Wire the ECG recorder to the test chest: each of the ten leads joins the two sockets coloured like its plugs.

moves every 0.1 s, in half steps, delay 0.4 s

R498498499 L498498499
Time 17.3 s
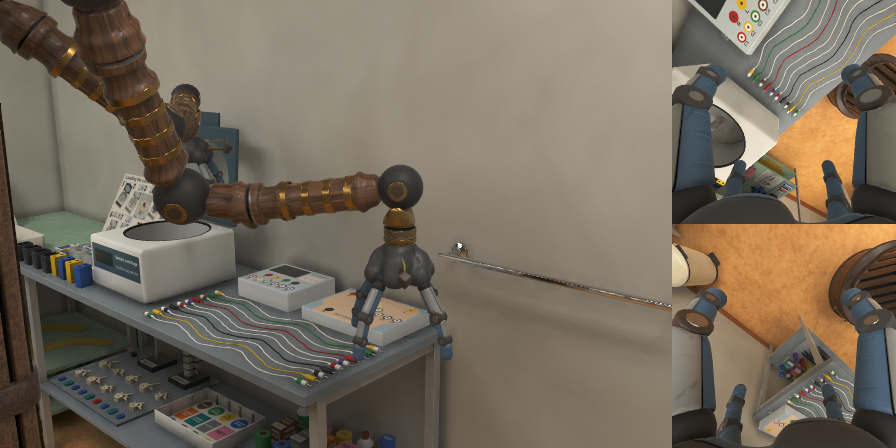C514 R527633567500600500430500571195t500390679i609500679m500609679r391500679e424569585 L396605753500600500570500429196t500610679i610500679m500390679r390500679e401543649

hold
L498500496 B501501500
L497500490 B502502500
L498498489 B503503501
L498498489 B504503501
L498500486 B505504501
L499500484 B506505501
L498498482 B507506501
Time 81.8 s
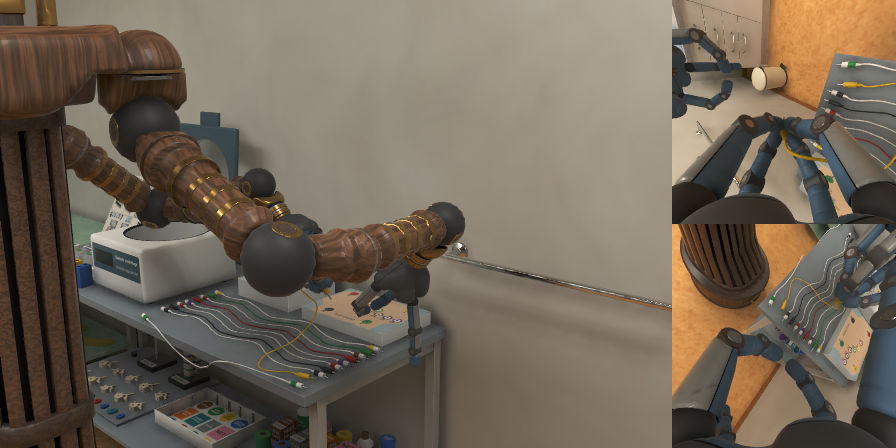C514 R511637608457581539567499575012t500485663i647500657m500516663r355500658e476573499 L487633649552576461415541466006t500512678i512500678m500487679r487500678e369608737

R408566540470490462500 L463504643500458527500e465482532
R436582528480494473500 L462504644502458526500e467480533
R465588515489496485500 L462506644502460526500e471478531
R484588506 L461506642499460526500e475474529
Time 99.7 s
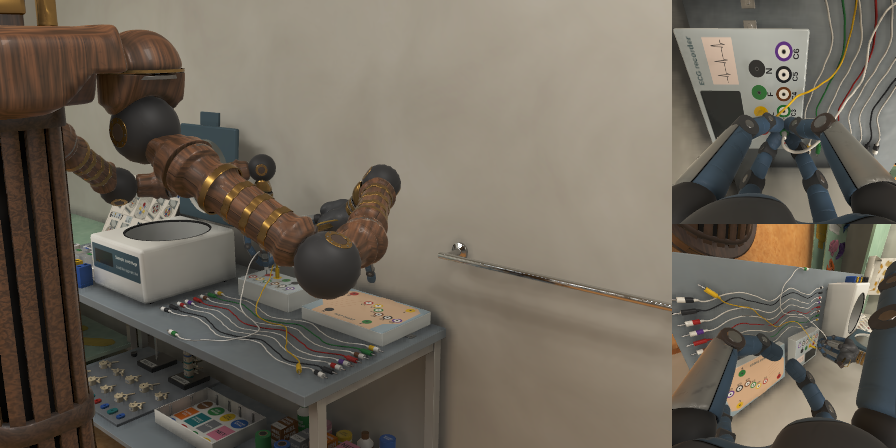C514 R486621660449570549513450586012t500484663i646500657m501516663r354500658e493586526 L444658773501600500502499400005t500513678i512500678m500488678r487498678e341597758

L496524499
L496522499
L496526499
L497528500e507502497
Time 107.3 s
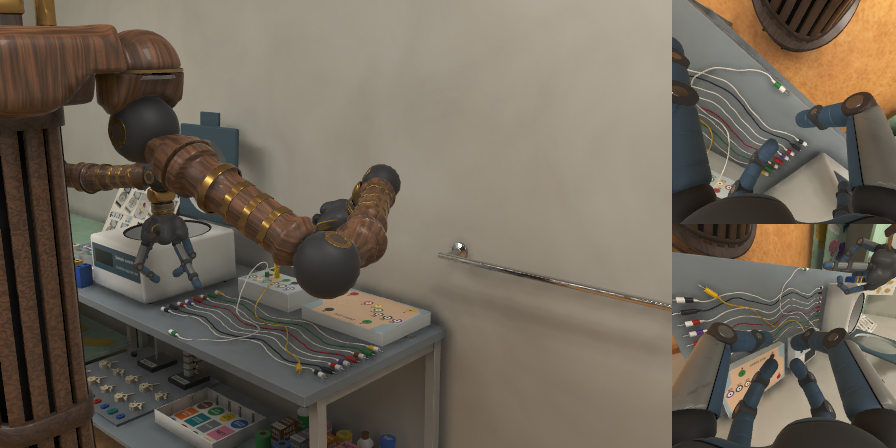C514 R486621660449570549513450586033t500469676i522500675m500522674r478500675e493586527 L383654711500600500425500434033t500531663i646500658m500478663r354500657e291588760

L497562498t500494500m500501500
L498542499t500494499
L498522499t500495500
L498508499t500495500
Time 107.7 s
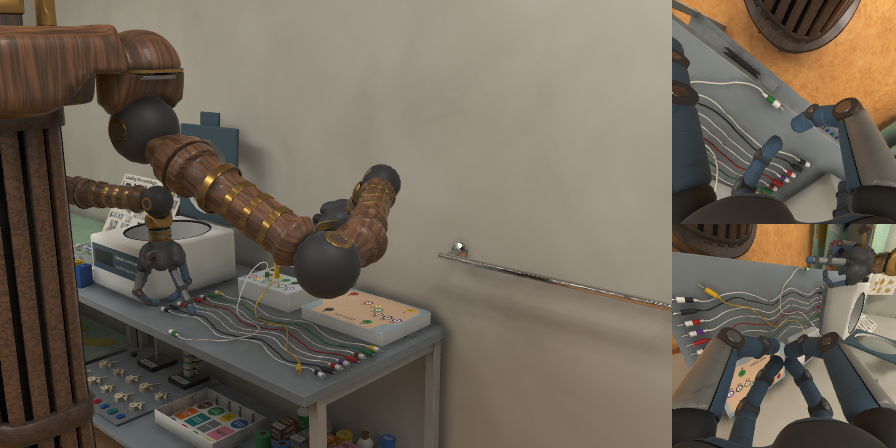C514 R486621660449570549513450586034t500471677i524500676m500524676r476500676e493586527 L382672709500600500424500435022t500525663i646500658m500484663r354500657e289595755

Lt500496497i498500501m500508495r503500503
Lt500498500i500500499m500500501r499500500
L497498500i501500499m500499501r499500500
hold
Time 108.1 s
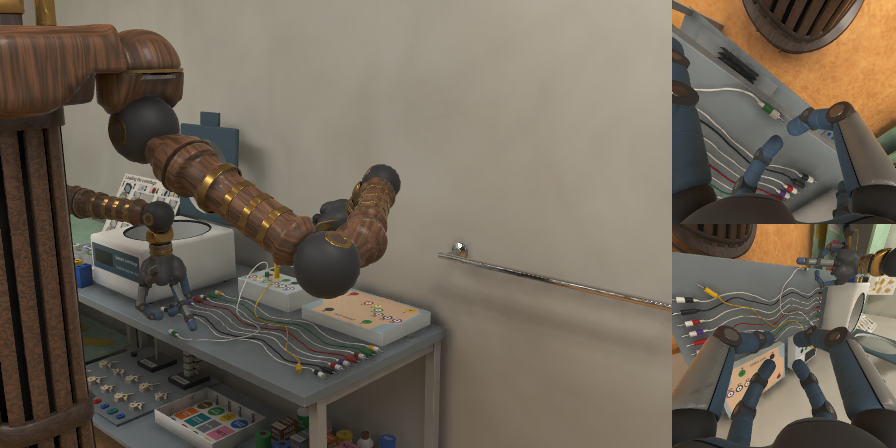C514 R486621660449570549513450586045t500468679i532500679m500532679r468500679e493586527 L382678709500600500424500435014t500518663i646500658m500484663r354500657e288597754

L500500500500498500500
L500502500500494500500m500499500
L502510501500490500500
L502522501500490500500r498500498
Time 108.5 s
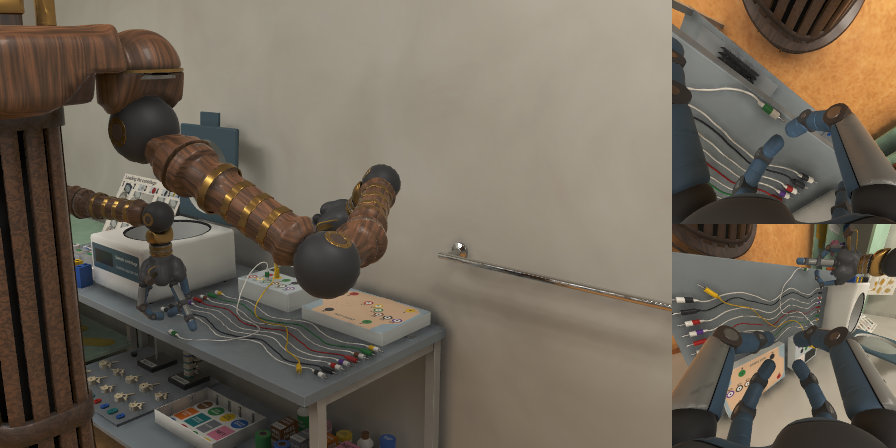C514 R486621660449570549513450586045t500468679i532500679m500532679r468500679e493586527 L382678709500600500424500435011t500516663i646500657m500485663r354500658e288597754

L501532498500492500500
L500536497
L497530500
L497518500
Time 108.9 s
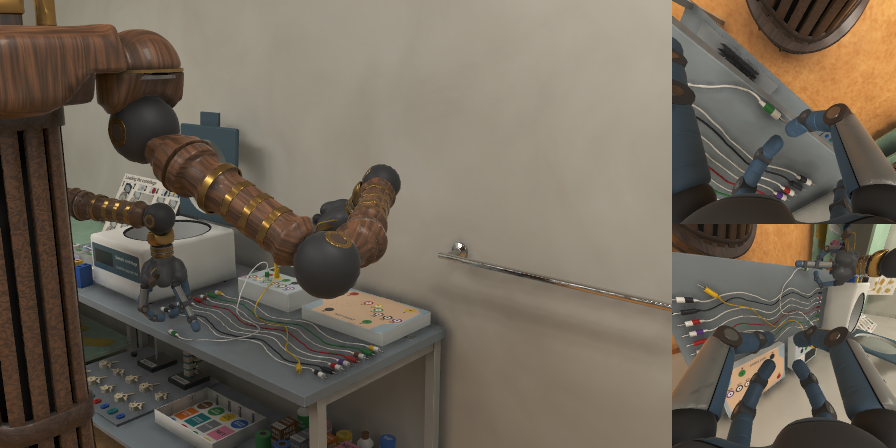C514 R486621660449570549513450586045t500468679i532500679m500532679r468500679e493586527 L382681710500600500428500430012t500516663i646500657m500484663r356500659e288599752

L498508499
hold
L498500499
hold
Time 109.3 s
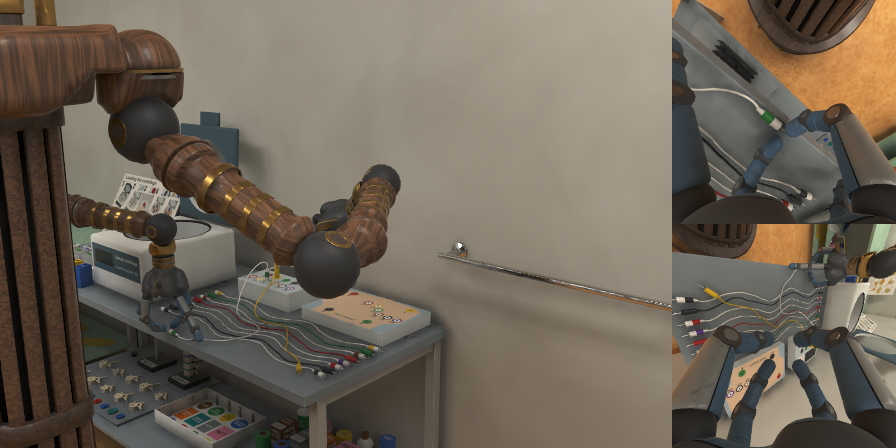C514 R486621660449570549513450586045t500468679i532500679m500532679r468500679e493586527 L383687710500600500429500429012t500516663i646500657m500484663r356500659e288601750

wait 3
L498500499
hold
hold
Lr498500498
Lt500495500m500505500
hold
Lt500495500m500505500
Lt500495500m500505500
Lt500495500m500505500
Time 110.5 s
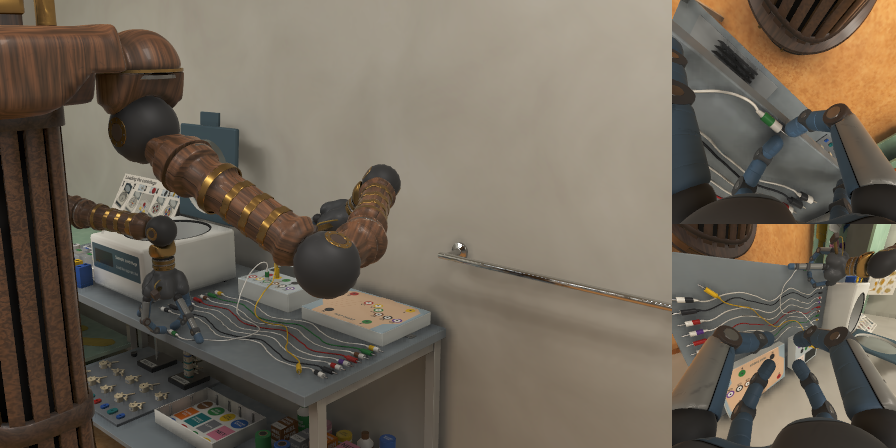C514 R486621660449570549513450586045t500468679i532500679m500532679r468500679e493586527 L383688709500600500429500429010t500515663i646500657m500485663r357500660e288602750

Lt500498498i499500501m500504497
Lt500498497i496500504m500505496r500500499
Lt500496497i494500505m500507495r501500500
Lt500495497r501500501
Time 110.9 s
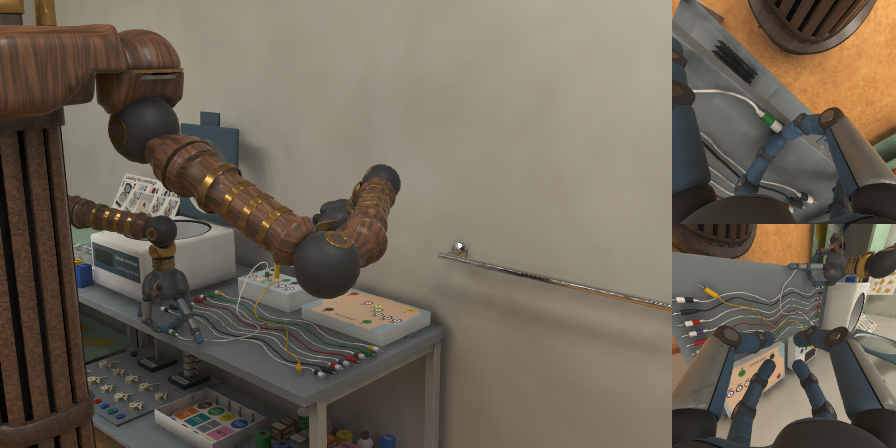C514 R486621660449570549513450586045t500468679i532500679m500532679r468500679e493586527 L383688709500600500429500429000t500508663i646500657m500491663r357500660e288602750

Lm500507495r499500499
R497498500 Lt500494496i495500503m500508494
R496498502 Li495500504m500509493r500500499
R485492511 L498492499t500493495i495500504m500510492r503500502
